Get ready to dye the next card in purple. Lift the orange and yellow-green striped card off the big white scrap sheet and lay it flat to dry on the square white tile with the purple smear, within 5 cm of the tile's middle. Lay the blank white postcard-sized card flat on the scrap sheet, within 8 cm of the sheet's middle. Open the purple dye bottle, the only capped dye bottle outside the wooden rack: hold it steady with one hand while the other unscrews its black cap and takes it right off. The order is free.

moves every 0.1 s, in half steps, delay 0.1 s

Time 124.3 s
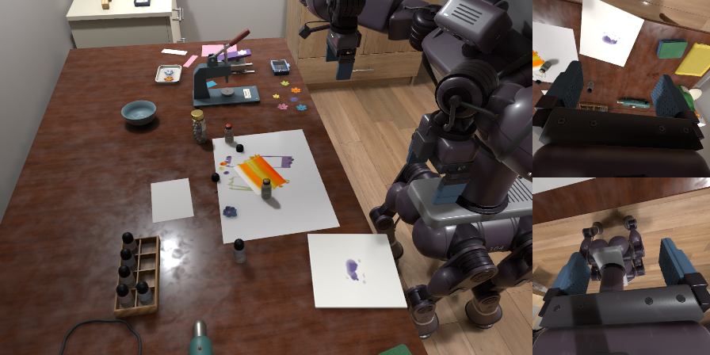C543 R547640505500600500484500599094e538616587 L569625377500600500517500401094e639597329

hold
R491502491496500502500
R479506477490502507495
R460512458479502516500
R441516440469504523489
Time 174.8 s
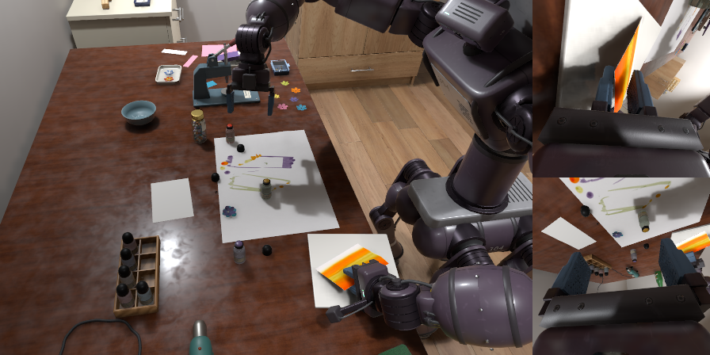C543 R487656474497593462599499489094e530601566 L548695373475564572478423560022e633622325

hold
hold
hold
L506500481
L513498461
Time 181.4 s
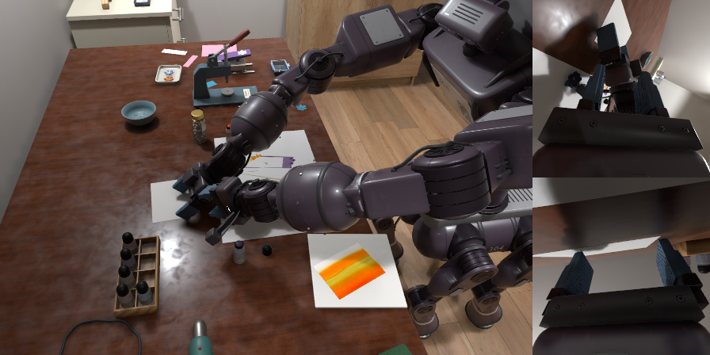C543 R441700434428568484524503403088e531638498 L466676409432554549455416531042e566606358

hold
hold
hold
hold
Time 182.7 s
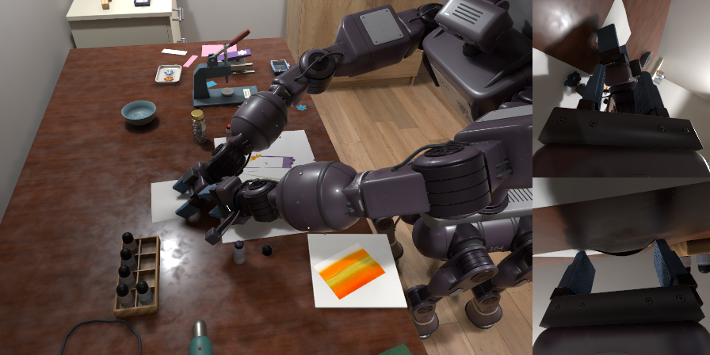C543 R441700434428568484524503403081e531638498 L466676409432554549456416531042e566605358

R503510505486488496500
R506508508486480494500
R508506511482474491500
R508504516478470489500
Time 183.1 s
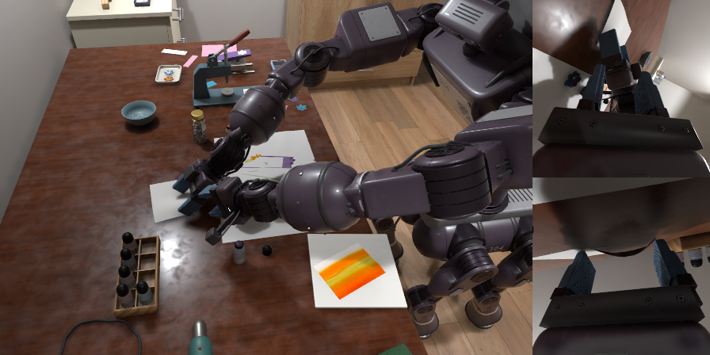C543 R442699434432568472534495406081e528636505 L466676409432554549456416531042e566605358

R509504518477466487500
R508504519477466487500
R507504517480470488500
R506504515482472487500
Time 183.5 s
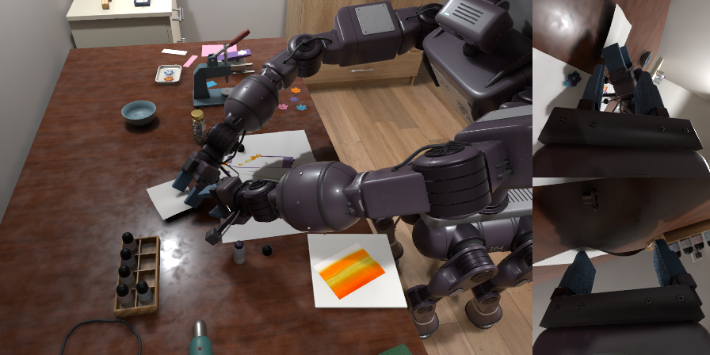C543 R444697437447566447554479419080e525637520 L466676409432554549456416531042e566605358

R505504513484470486500
R502504517483468484500
R504504516486466487500
R505508513492468493500
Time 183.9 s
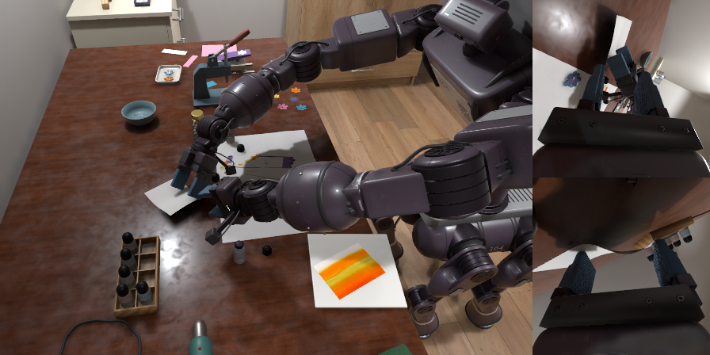C543 R445696440465564432567466434080e526646524 L466676409432554549456416531042e566605358

R506510511496474497500
R504510507499478498500
R503510505499484498500
hold
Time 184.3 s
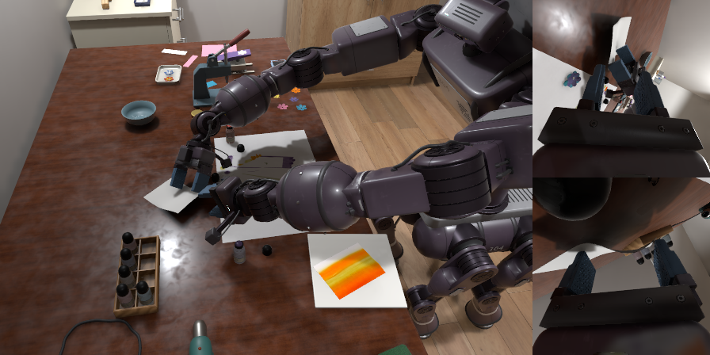C543 R446696441476564426577465446081e527648521 L466676409432554549456416531042e566605358

hold
hold
L486514507
L471526518
L453546531
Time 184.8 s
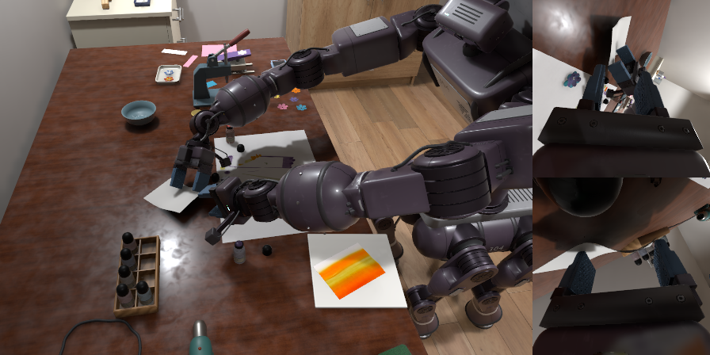C543 R446696442477563426577466446081e527648521 L466676410431554549456416531042e566606358

L441558538
L433570544
L429568546
L433552544
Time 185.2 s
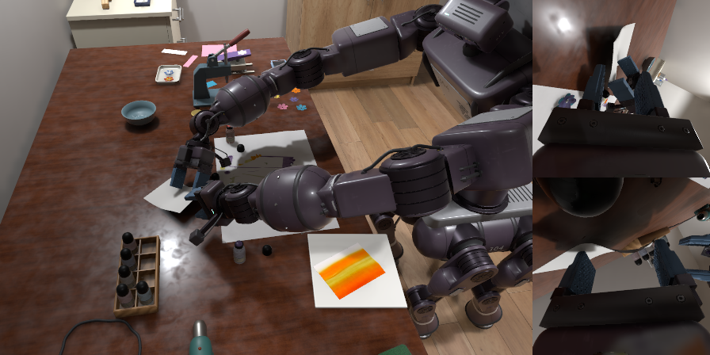C543 R446696442477563426577466446081e527648521 L455687417432555549455416532042e556617369

L437530543
L446514535
R500510500498500496513 L456508528
R504510498 L474506516
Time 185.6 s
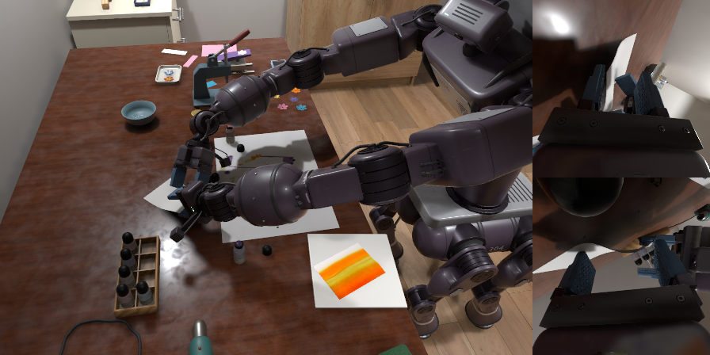C543 R446696442477563426577466446081e527648521 L443694425432555549455416532042e548627385

R505508497
R509508495
R508506498
R506494511
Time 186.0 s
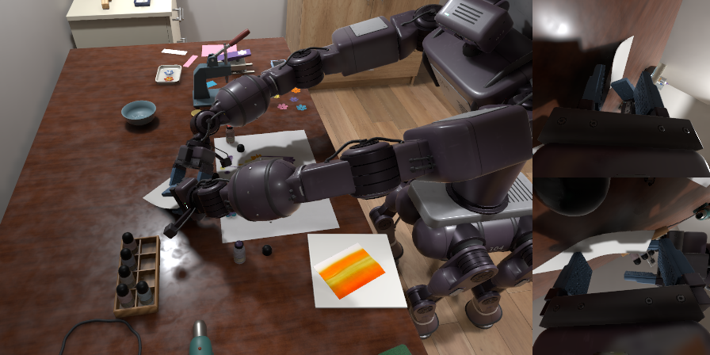C543 R446696441477563426577465446093e527648522 L440695427432555549455416531042e547629390

R509476522500498500500 L497502499500500500460
R512448536501498502500 L498498501500500500460
R516426543504500503500 L501496502500500500460
R522418545512500505500
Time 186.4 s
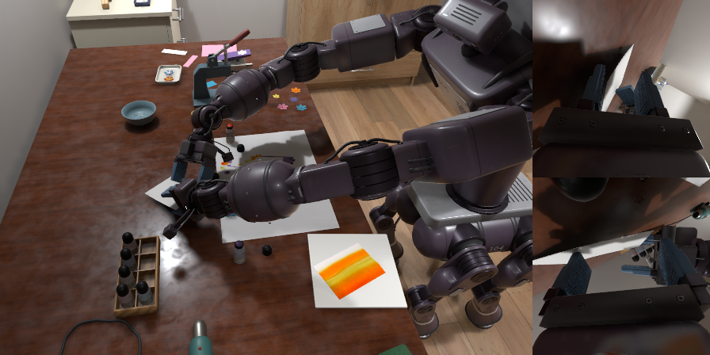C543 R448691445477563426578466447094e525646531 L439695427432555549455416531042e546629390

R527418542519500510500 L502506499500500500472
R529416539528498515500
R530414536533498516500
R529416530534496514500
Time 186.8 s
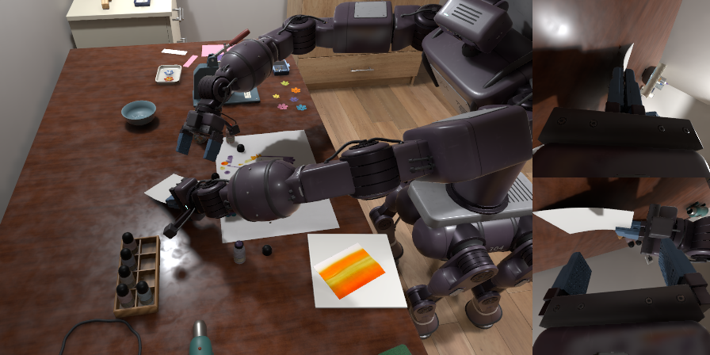C543 R452674453472570434579478443094e523630547 L440695427432555549455416532002e547629389

R526428527532496510500
R519446524525498505500
R516460517520498503500
R509476509
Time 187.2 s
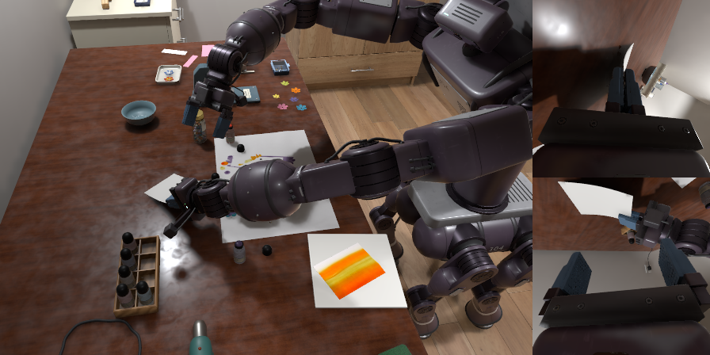C543 R458658459467580450581497442094e524612552 L440695427432554549456416531002e547629389

hold
hold
hold
hold
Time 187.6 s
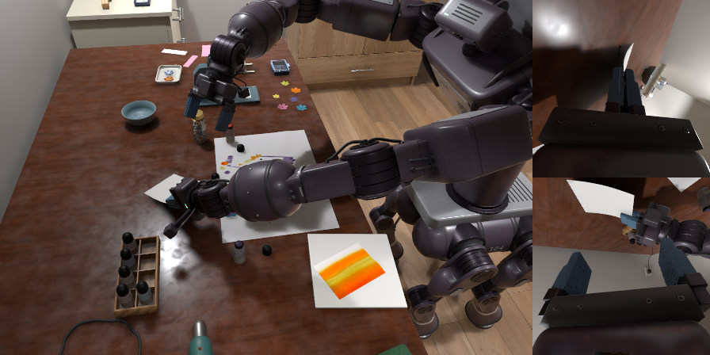C543 R459655460467582453582499442094e524611552 L440695427432555549455416532002e547629389

hold
hold
hold
L501478502502500504500
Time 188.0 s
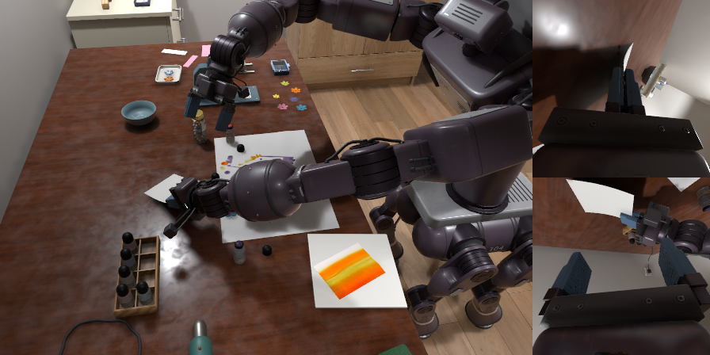C543 R459655460467582452582499443094e524611551 L440695427432555549456416532002e547629389

L503450501506500508500
L506418499509500513500
L513404502513500516500
L522396507515500519500
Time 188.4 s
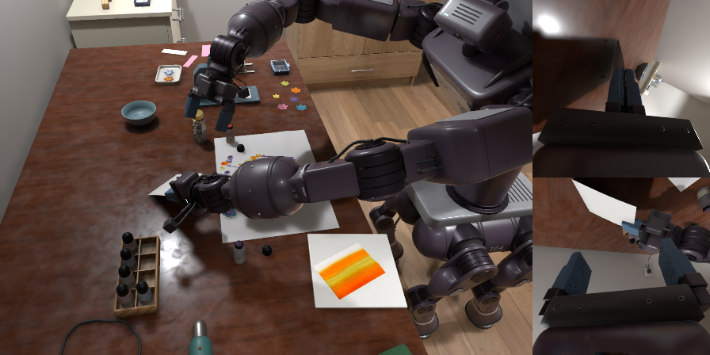C543 R459655460467582452582499443094e524611552 L440684427428548550461412528002e550623381

L538400512515500519500
L567428519509496513500
L592462528506494506500
L607490536501494502500
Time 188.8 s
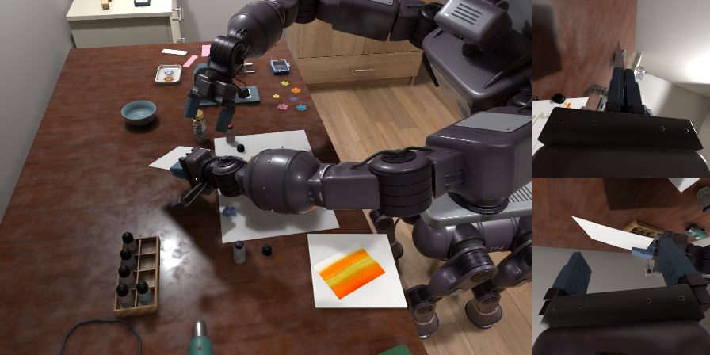C543 R459655460467582452582499443094e524611551 L447667429423536553470407520002e556619370

L610504537500494500500
L610510537499494498500
L610510537499492498500
L610510537499492498500
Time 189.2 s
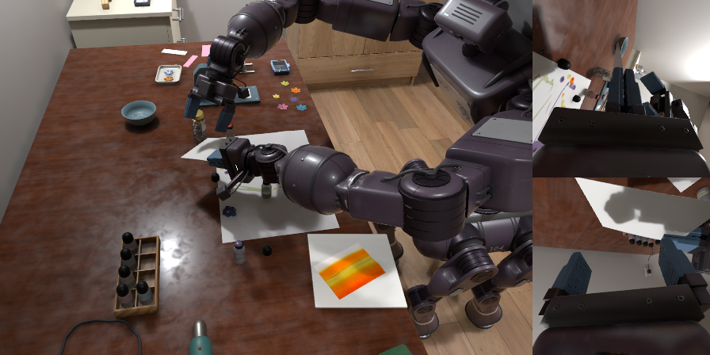C543 R459656460467582452582499443094e524611551 L469666437420536549470407519002e564619358

L610510537501492497500
L610512537501494497500
L609512535499494498500
L606524534497494495500
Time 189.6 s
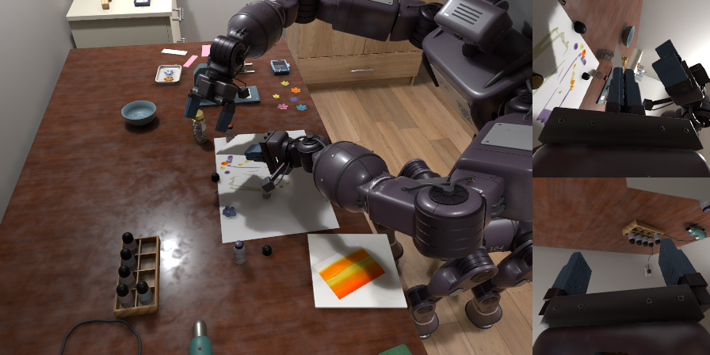C543 R459655460467582452582499443094e524611551 L491666444418537544468407517002e570621352

L596542533495492491500
L569576524491494482500
L539604513489498474500e479528525
L515614503487500471500
